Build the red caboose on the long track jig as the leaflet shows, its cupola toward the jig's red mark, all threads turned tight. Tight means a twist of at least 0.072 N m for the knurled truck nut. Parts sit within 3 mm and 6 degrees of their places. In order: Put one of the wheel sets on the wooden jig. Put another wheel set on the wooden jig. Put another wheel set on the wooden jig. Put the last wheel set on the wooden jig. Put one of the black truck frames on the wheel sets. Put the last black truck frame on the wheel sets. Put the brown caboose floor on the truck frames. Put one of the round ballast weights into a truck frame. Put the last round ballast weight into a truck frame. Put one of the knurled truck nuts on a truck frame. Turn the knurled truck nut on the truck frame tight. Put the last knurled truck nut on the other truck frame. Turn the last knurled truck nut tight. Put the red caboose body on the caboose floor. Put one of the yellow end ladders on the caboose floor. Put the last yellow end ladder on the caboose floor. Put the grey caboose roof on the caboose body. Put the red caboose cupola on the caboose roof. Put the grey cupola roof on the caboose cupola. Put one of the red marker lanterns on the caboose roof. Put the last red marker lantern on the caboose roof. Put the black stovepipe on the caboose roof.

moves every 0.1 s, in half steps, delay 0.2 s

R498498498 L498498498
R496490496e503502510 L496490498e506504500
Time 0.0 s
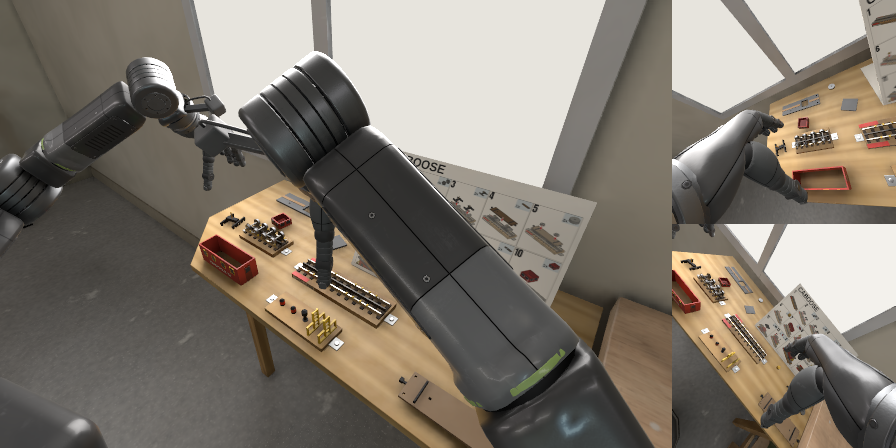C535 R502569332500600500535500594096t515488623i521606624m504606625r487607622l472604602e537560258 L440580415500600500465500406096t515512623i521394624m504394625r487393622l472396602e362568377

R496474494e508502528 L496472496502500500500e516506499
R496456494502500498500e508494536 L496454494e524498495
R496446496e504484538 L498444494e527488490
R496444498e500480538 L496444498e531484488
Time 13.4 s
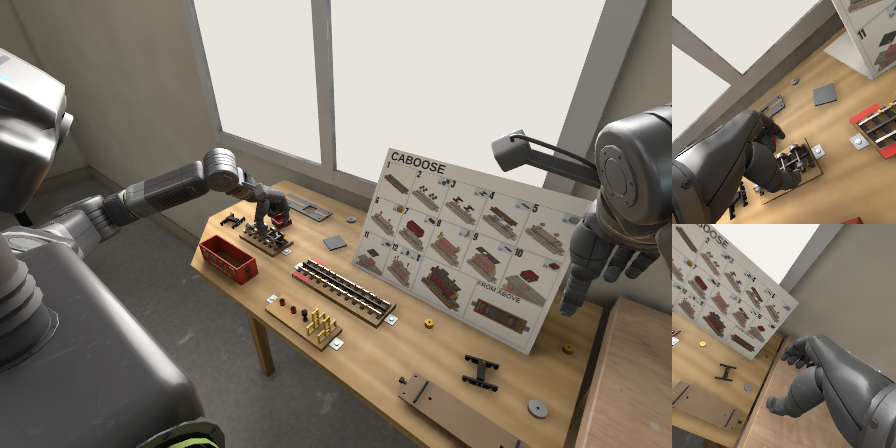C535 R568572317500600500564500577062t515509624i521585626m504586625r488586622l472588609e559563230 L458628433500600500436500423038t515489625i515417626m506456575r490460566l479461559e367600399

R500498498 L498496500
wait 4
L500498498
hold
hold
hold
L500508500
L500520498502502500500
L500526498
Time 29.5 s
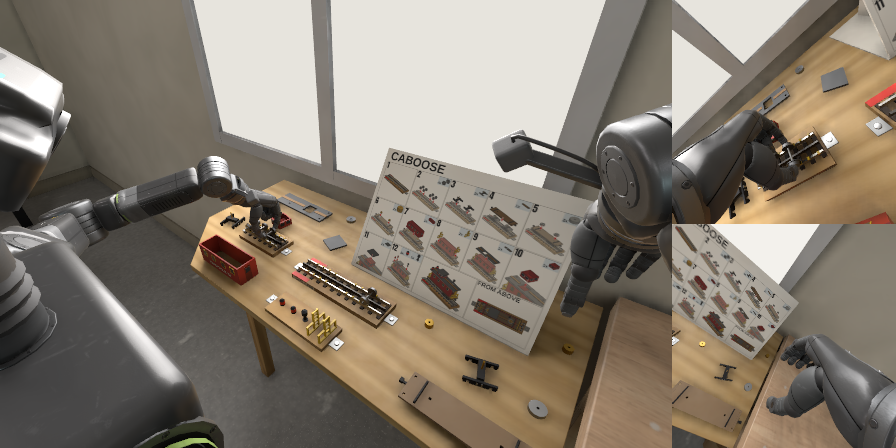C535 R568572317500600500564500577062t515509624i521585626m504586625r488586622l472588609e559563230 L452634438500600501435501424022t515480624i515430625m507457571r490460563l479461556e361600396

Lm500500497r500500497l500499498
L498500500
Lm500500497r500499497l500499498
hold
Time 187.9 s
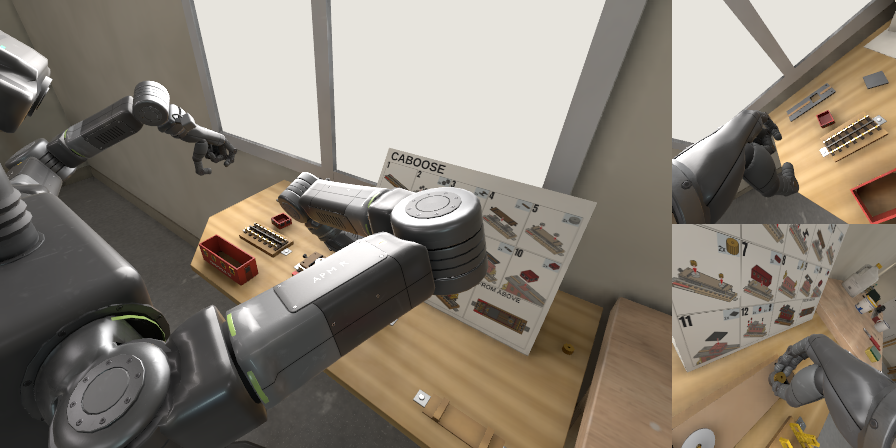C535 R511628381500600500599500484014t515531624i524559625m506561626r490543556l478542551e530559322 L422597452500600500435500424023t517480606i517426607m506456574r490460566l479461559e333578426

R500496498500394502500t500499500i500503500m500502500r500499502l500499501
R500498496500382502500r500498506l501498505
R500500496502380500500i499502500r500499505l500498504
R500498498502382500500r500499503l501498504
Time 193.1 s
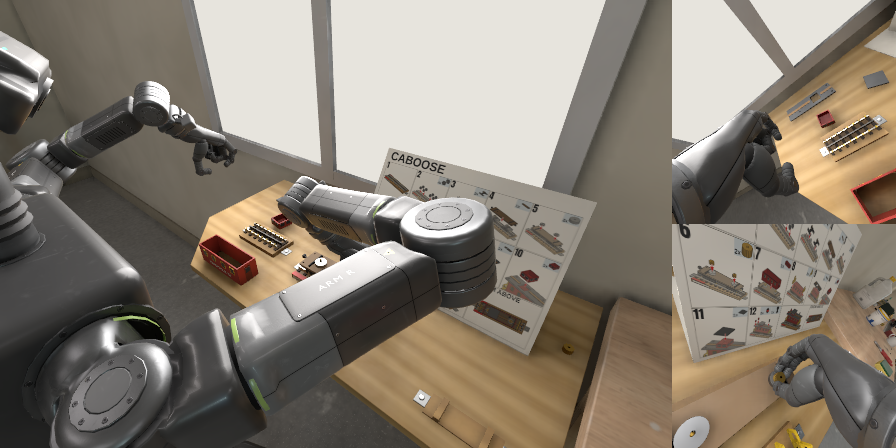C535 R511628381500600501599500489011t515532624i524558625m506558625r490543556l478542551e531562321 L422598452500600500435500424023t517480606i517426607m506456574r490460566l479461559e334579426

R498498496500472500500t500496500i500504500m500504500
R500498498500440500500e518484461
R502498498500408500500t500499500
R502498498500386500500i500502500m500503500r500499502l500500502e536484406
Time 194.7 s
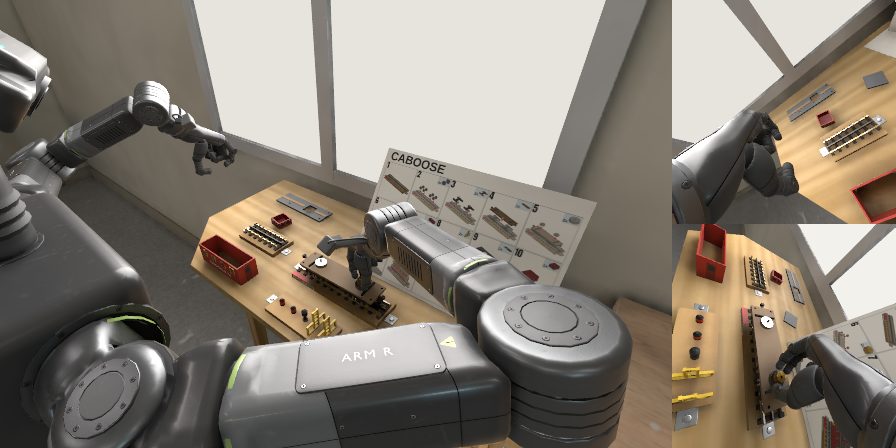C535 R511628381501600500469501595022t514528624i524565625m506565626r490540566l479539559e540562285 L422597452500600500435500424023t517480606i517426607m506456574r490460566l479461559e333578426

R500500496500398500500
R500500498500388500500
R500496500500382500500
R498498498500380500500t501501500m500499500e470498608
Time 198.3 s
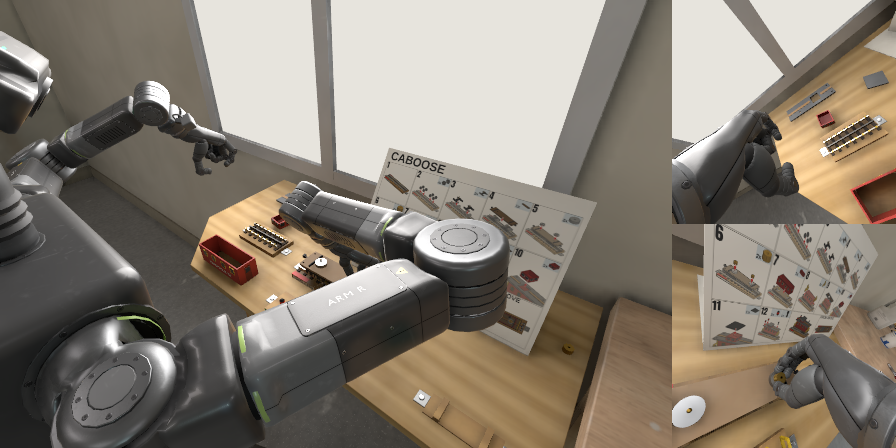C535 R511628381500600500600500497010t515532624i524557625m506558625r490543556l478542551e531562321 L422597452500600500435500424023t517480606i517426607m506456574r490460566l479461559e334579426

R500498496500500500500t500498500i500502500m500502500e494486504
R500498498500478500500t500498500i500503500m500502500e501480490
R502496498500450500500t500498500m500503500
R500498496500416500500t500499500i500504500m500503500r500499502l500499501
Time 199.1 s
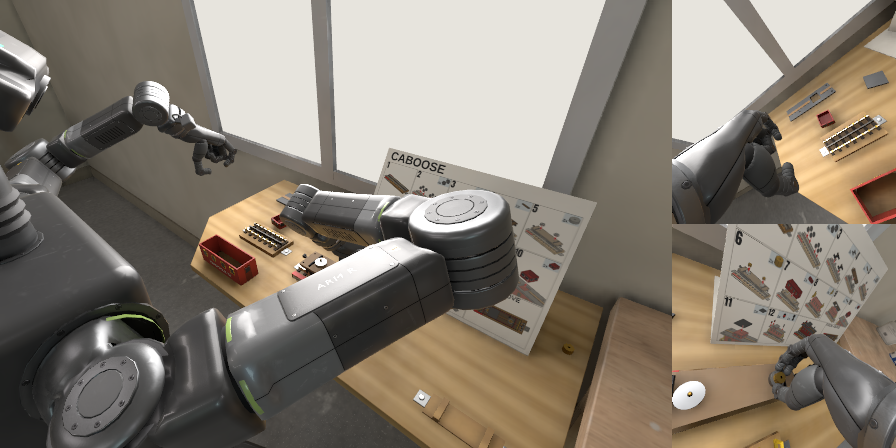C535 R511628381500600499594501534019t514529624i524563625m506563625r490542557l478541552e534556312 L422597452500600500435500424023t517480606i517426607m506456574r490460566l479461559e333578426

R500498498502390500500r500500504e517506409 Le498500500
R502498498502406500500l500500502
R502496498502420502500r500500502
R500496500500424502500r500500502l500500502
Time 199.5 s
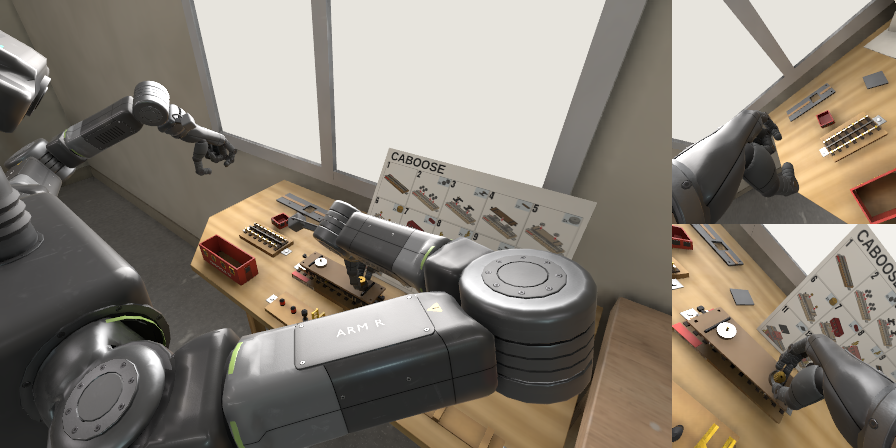C535 R511628381501600499531501595021t515529624i524565625m506565625r490540564l479539557e540558289 L422597452500600500435500424023t517480606i517426607m506456574r490460566l479461559e333578426

R500498500502428502500
R502498500502430500500
R502498498502432500500e506544502
R500498498500424500500e509576510
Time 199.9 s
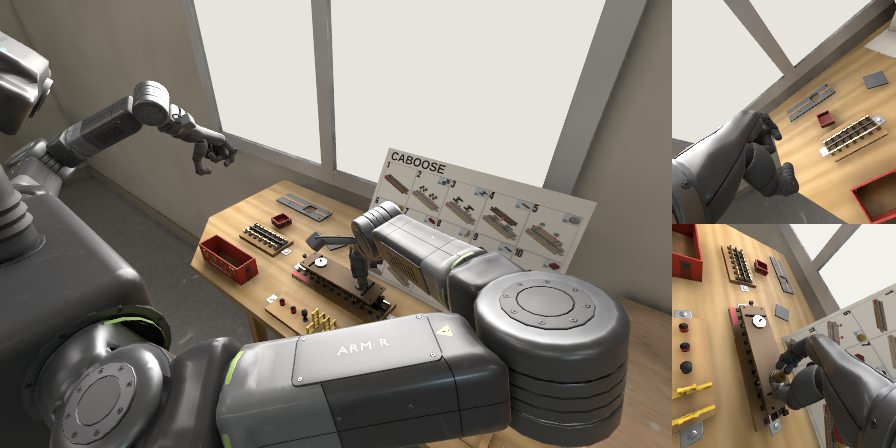C535 R511628381500600500480500598021t515529624i524565625m506565625r490540566l478539559e540560286 L422597452500600500435500424023t517480606i517426607m506456574r490460566l479461559e333578426

R500498498500414500500e506596526
R500500498500404500500e497584552
R500498498500394500500
R498498498500384500500
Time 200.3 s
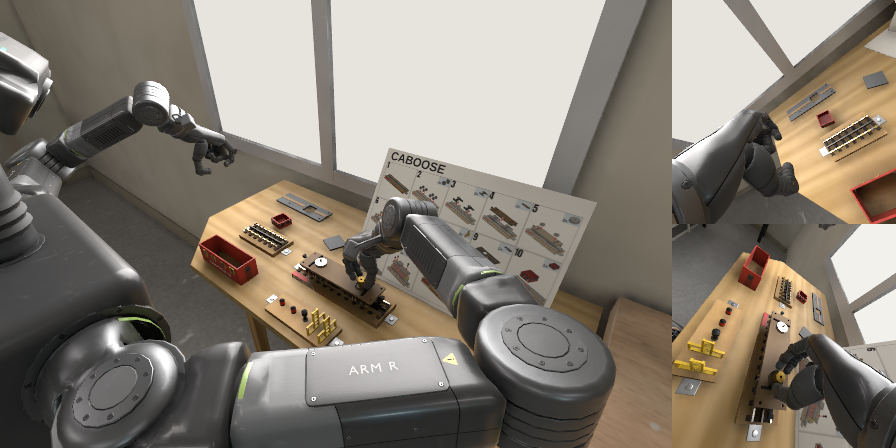C535 R511628381501600500431501572021t515529624i524565625m506565625r490540566l478539559e541576291 L422597452500600500435500424023t517480606i517426607m506456574r490460566l479461559e333578426

R498498498500380500500
R498498498500386500500t500502500i500496500m500497500e470490602
R500498498500414500500t500503500i500495500m500495500
R502496498500444498500t500503501i500495500
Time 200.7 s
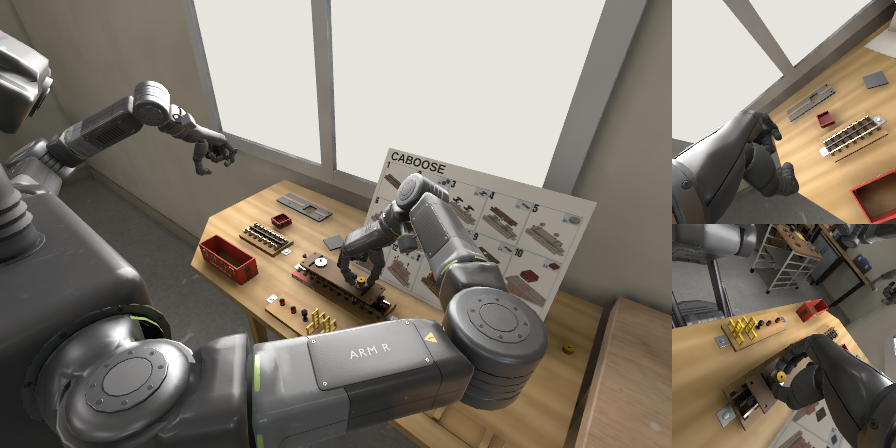C535 R511628381500600500400500500021t515529624i524565625m506565625r490540566l478539559e536579311 L422597452500600500435500424023t517480606i517426607m506456574r490460566l479461559e333578426

R502498496500474498500t500503501i500494500m500495500
Rt500499500i500495500m500495500
Ri500494500m500495500
Rt500506498i499498499m500499499
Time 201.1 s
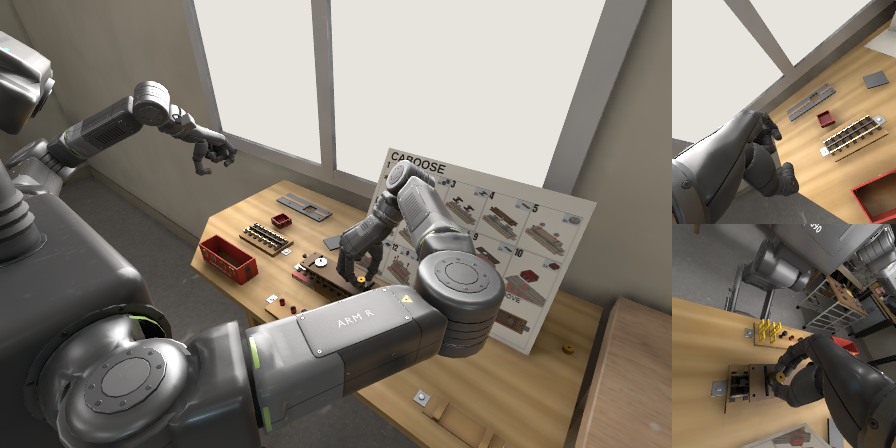C535 R511628381499600500406500466014t515531625i524559626m506560625r490540566l478539559e534578317 L422597452500600500435500424023t517480606i517426607m506456574r490460566l479461559e333578426

Rt501515496i499497498m500498498r500500497l501501498
R502498500500510500500t501520495i498495497m500496497
R500498498500528500500t501517495m500494497r500500497l501501497e509494479
R500498498502560498500i498492497r500500497
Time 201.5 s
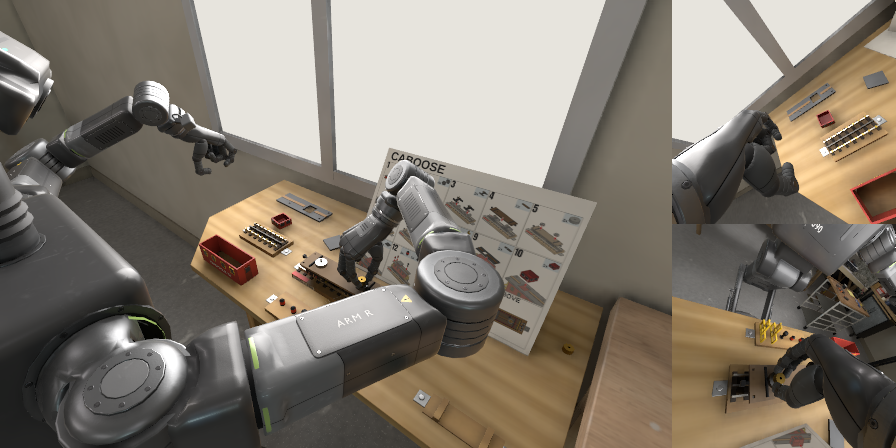C535 R511628381500600500406500467010t515533624i524557625m506559625r490540565l479539558e534578316 L422597452500600500435500424023t517480606i517426607m506456574r490460566l479461559e333578426

R500498496502592498500m499492496r500500497l500500498
R500500496500612500500r500500497l500500498e530498400
R500498498500616502500t502516495i498492497m499491496r500500497l500500498
R500498498502610502500t503516495l500501498e517480409
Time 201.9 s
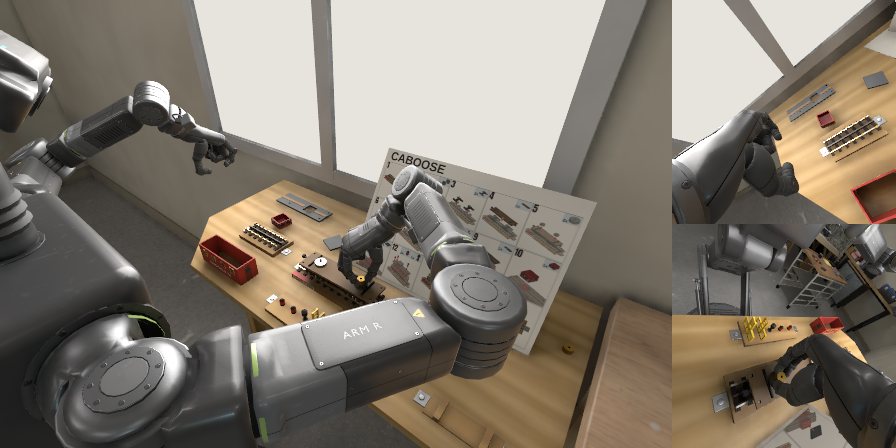C535 R511628381501600500401501515009t515534624i524557625m506559625r490540561l479540555e539578302 L422597452500600500435500424023t517480606i517426607m506456574r490460566l479461559e333578426

R500498500502602500500r500501497l500501498e510456425
R500498500502594500500l500501498e501428452
R500498498500584500500
R500498498500578502500m500492497r499501498l500501498
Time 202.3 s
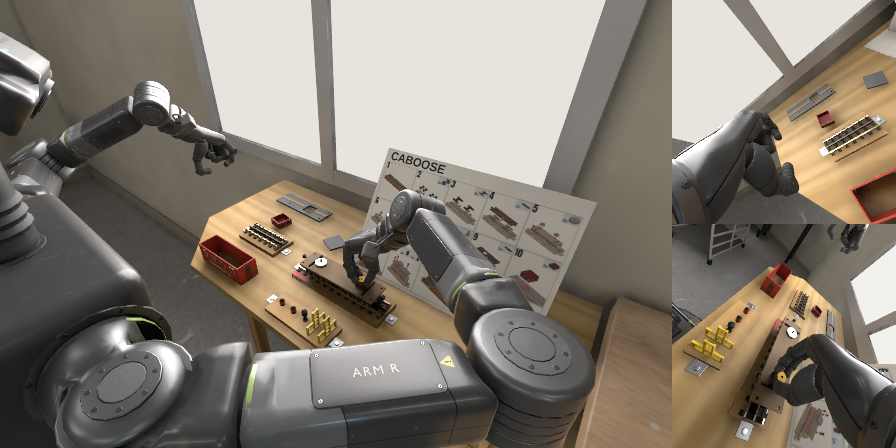C535 R511628381501600499438501579009t515534624i524557625m506558625r490541558l479541553e541569287 L422597452500600500435500424023t517480606i517426607m506456574r490460566l479461559e333578426

R500498498500572502500
R500498498500574500500
R500498498500574500500e497486516
R500498500502576500500
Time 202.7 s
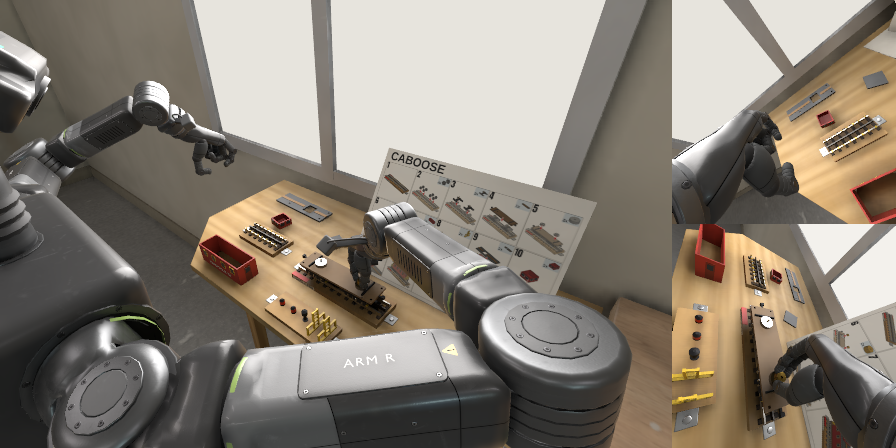C535 R511628381500600499488501599009t515534624i524557625m506559625r490542556l478542551e540562285 L422597452500600500435500424023t517480606i517426607m506456574r490460566l479461559e333578426

R500498500502586500500
R502498500500600500500e490496573
R502498500500610500500
R500498500500618500500e474490608
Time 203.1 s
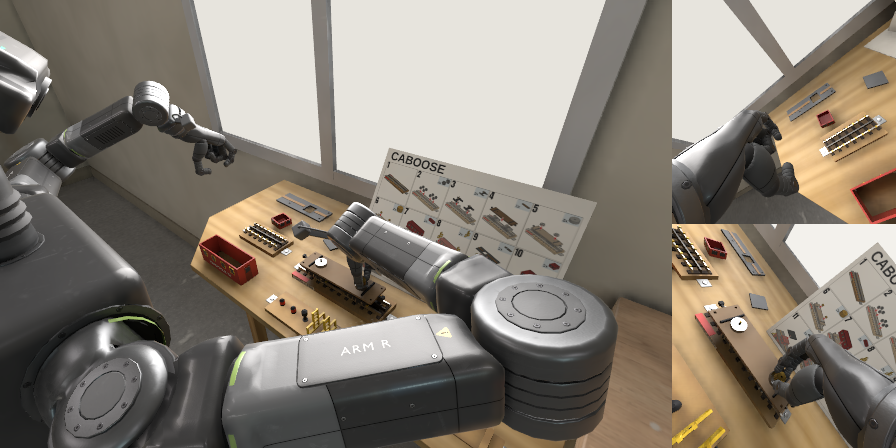C535 R511628381500600499536501593009t515534624i524557625m506559625r490542556l478542551e540562290 L422597452500600500435500424023t517480606i517426607m506456574r490460566l479461559e333578426

R500498500500620500500
R500498500500620500500e460500607
R500500498498604500500t500508498i499496499m500496498r500501500e461490586
R500498496498576500500t501500500i500500501m500499500r500500499
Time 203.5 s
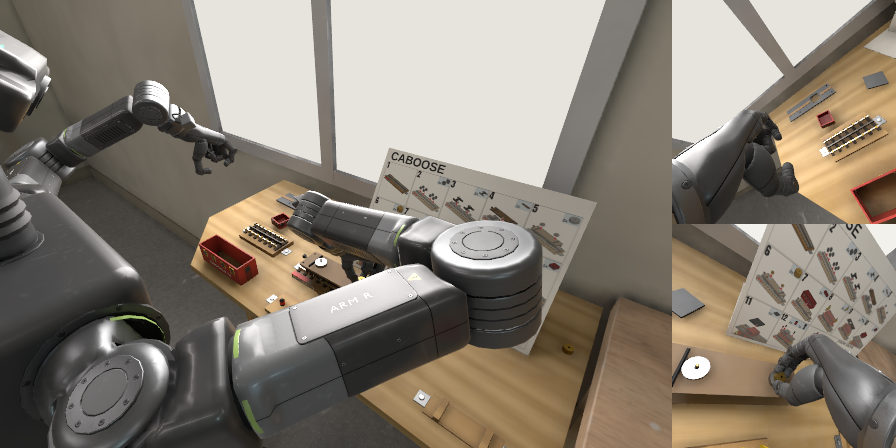C535 R511628381499600500596501529009t515534624i524557625m506558625r490542556l478542551e534561315 L422597452500600500435500424023t517480606i517426607m506456574r490460566l479461559e333578426

R500498496498546500500t500499500i500501500m500501500r500499500e480496535
R500498496500520500500t500499500i500501500m500502500r500499500
R500498496500496500500t500498500i500502499m500502500
R500498496500476500500t500498500i500503500m500503500r500501500
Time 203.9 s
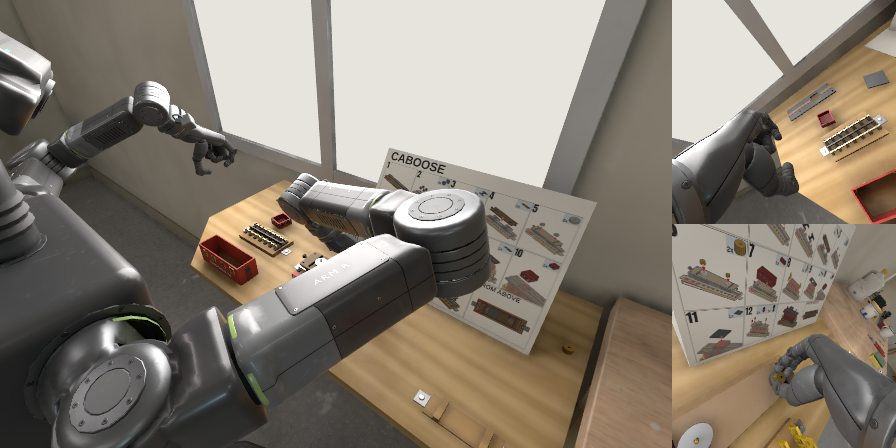C535 R511628381500600500598500482012t515532625i524558626m506560626r490541556l478542550e529560323 L422597452500600500435500424023t517480606i517426607m506456574r490460566l479461559e334578426

R500498498500448500500t500496500i500504500m500503500
R500498498500414502500t500498500i500503500e526484438
R502498498500390502500i500503500m500502500r500498502l501498502
R502498496500380500500r500499506l501498505e538494394
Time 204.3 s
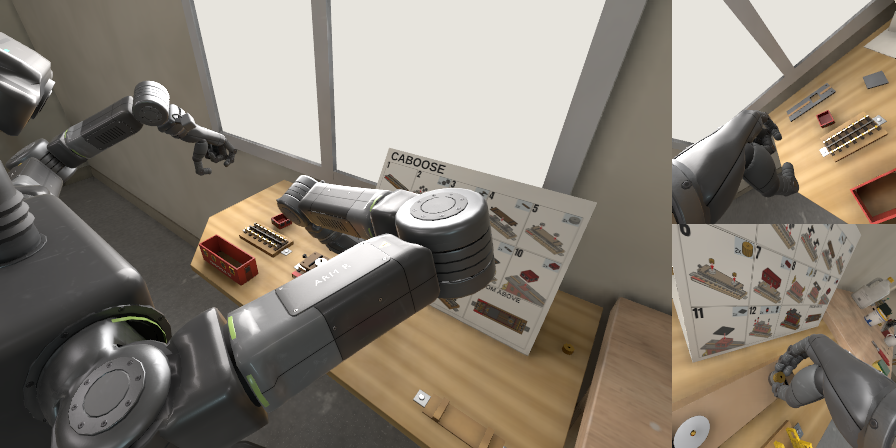C535 R511628381500600499600500507019t515529625i524562626m506563625r490542556l478542550e533558316 L422597452500600500435500424023t517480606i517426607m506456574r490460566l479461559e333578426

R500500496502382500500r500499505l500499504
R498498498502384500500l500499506e524504394
R500498498502390500500r500501504
R500496498502406502500l501499504
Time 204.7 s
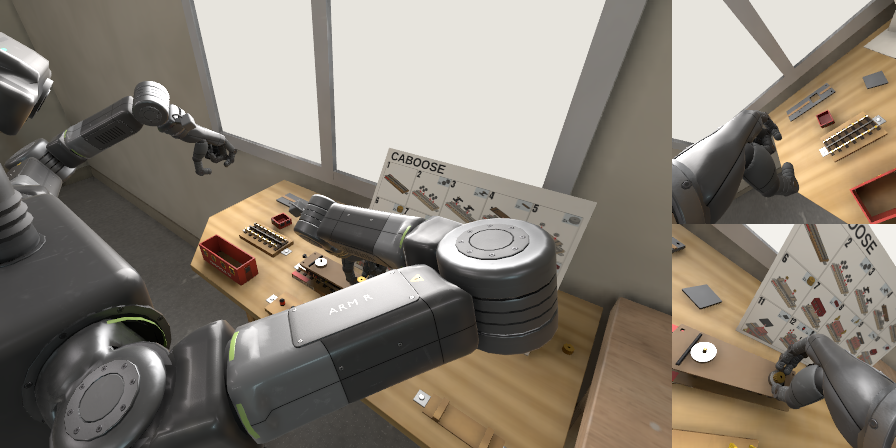C535 R511628381500600499563501578021t515528625i524564626m506564625r490540561l478540555e539558296 L422597452500600500435500424023t517480606i517426607m506456574r490460566l479461559e333578426

R502498498500420502500l500500502
R502498500500426502500r500500502
R500498500502428502500
R500498500502430500500r500499501
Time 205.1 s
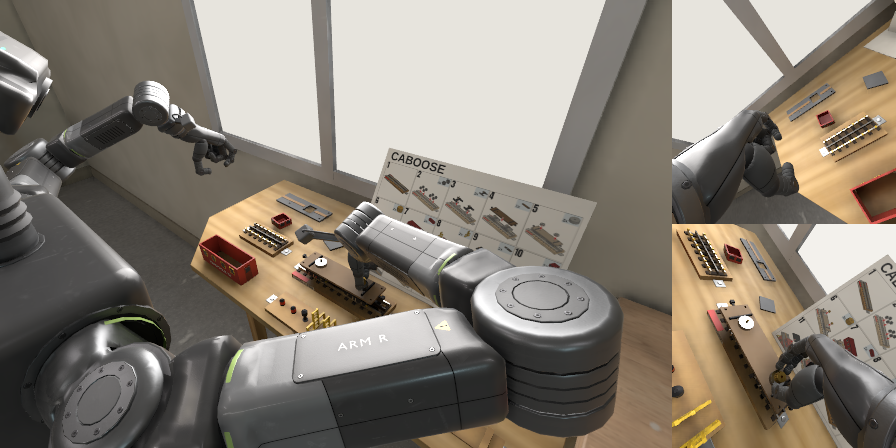C535 R511628381500600499509501600021t515528625i524564626m506564625r490541564l479539559e540558287 L422597452500600500435500424023t517480606i517426607m506456574r490460566l479461559e333578426

R500496500502432500500r500499501l501500500e506544504
R500498498500424500500e509580512
R500500496500412500500e504596530
R500500496500402500500e497582552
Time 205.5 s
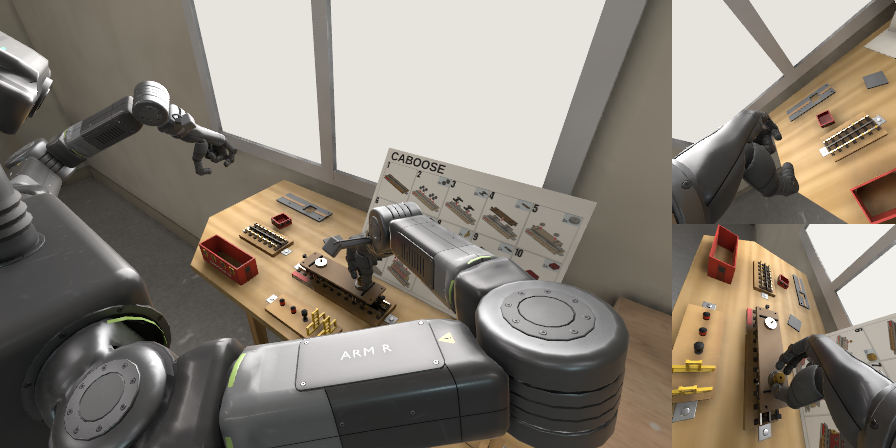C535 R511628381501600499456501590021t515528625i524564626m506564625r490540566l479539559e541567287 L422597452500600500435500424023t517480606i517426607m506456574r490460566l479461559e333578426

R500498498500394500500
R500500498500384500500
R498496500502380500500e472508608
R498496500500388500500t500505500i500495500m500496500e468488600
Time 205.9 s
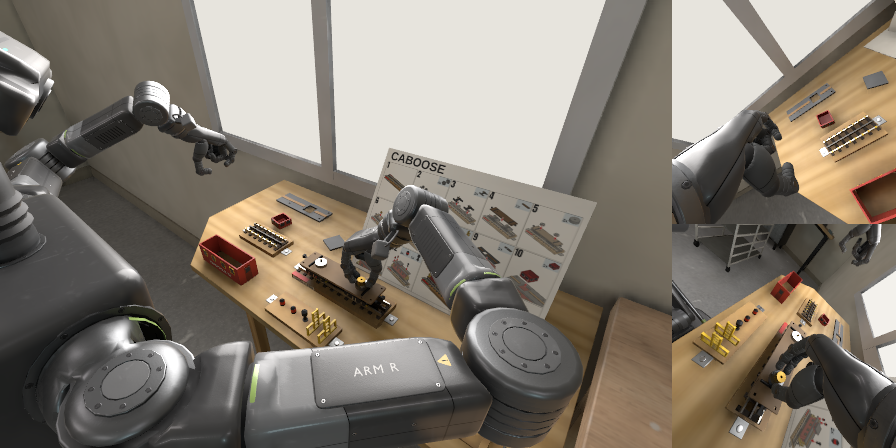C535 R511628381501600499408501539021t515528625i524564626m506565625r490540566l479539559e539579301 L422597452500600500435500424023t517480606i517426607m506456574r490460566l479461559e333578426

R500496498500416500500t500506500i500494500m500495500
R502498496500446498500t500506500i500494500m500495500
R502498496500474498500t500500499i500494500m500495500
Ri500498500m500495500
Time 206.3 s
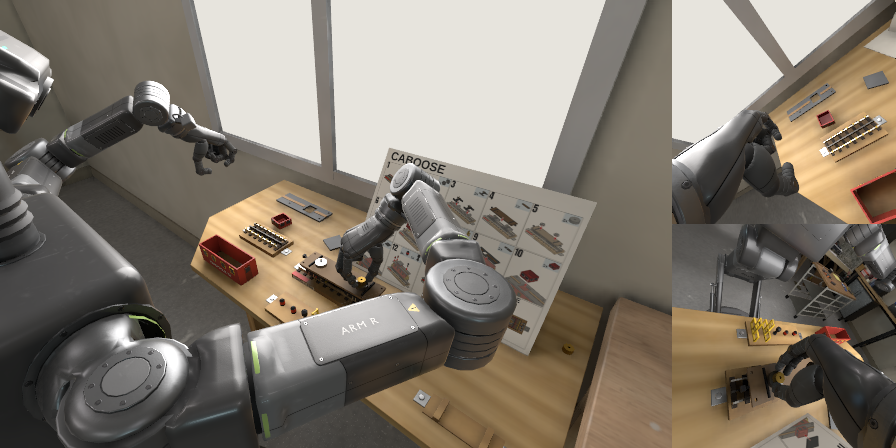C535 R511628381499600500404499472014t515532625i524560626m506561626r490540566l479539559e534578316 L422597452500600500435500424023t517480606i517426607m506456574r490460566l479461559e333578426

Rt500504499i499498499m500499499
Rt501513497i499496498m500498498r500500498l500500499
Rt501517496i499494498m500496497r500500497l500500497
R500498498500514500500t501515496i499494498
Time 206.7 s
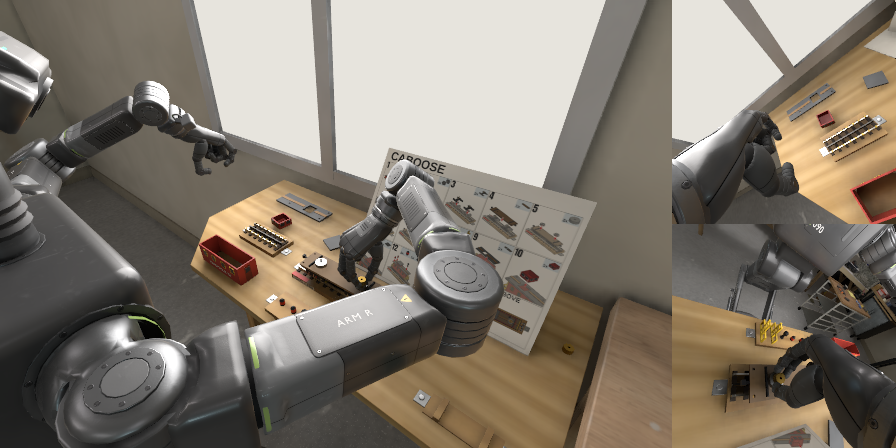C535 R511628381500600500406500466012t515531624i524558626m506558626r490540566l479539559e534578317 L422597452500600500435500424023t517480606i517426607m506456574r490460566l479461559e333578426

R500498498500534500500t500513496m500494497r500500497e512496473
R500498496502564500500i498493497r500500497l501501498
R500498496502594500500t501513496l501501498
R500498498500612500500m500493497r500500497l501501498e528494400
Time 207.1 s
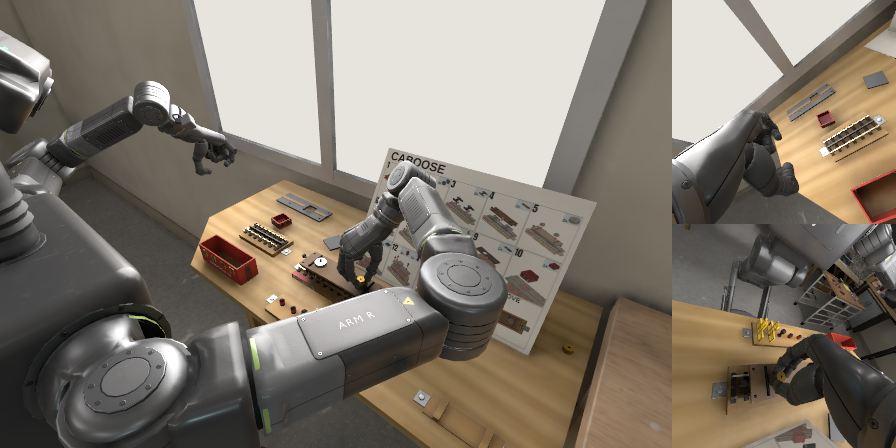C535 R511628381500600500403500476009t515534624i524558626m506559625r490540563l479539557e535578315 L422597452500600500435500424023t517480606i517426607m506456574r490460566l479461559e333578426

R502498498500618500500t502515495i498493498r500500497l500500498
R500498498502610500500t502517494i498492497m499492496l500500498e515476411
R500498498502600500500m499491496r500501497l500500498e508466431
R500498498502590500500i498491497l500501498
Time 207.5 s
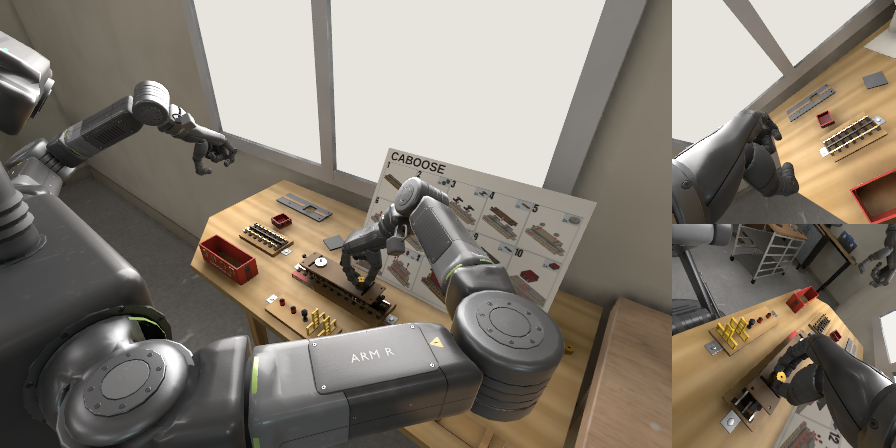C535 R511628381501600499417501556009t515534624i524558625m507559625r490540559l479540554e541576292 L422597452500600500435500424023t517480606i517426607m506456574r490460566l479461559e333578426

R500498500502584502500
R498498500500578502500r499501499e499470484
R500498498500576500500e498464496
R500498498500576500500
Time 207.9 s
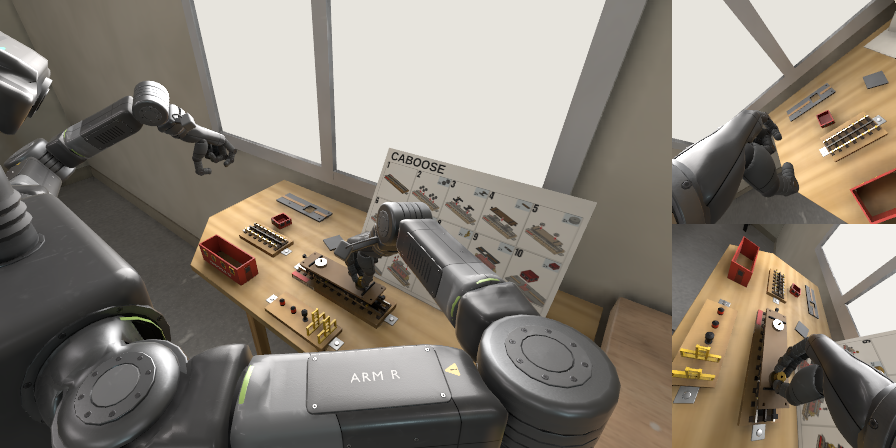C535 R511628381501600500465500594009t515534624i524557625m506559625r491541557l479541552e541569284 L422597452500600500435500424023t517480606i517426607m506456574r490460566l479461559e333578426

R500498498500580500500r500502499
R500498500500584500500
R500498500500594500500e495498558
R502498500502606500500
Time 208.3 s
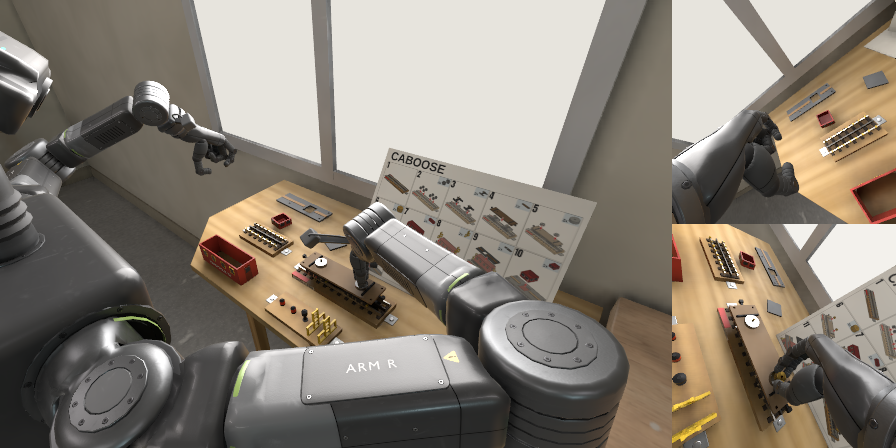C535 R511628381500600499519501598009t515534624i524558626m506559625r490542556l479541551e541566288 L422597452500600500435500424023t517480606i517426607m506456574r490460566l479461559e333578426

R502498500502616500500e482492599
R500498500500618500500
R500498498498620500500e463500614
R500500498498616500500t502513496i499493498m500493497e456474603
